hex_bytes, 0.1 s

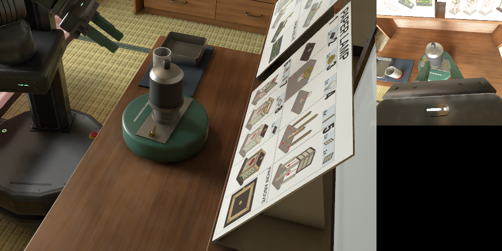R -145 549 880, 79 60 -10, -9 -5 -99, 46. Camera 849, 3 68 74, 100 -5 0

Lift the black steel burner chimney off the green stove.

8707A087980979D846951
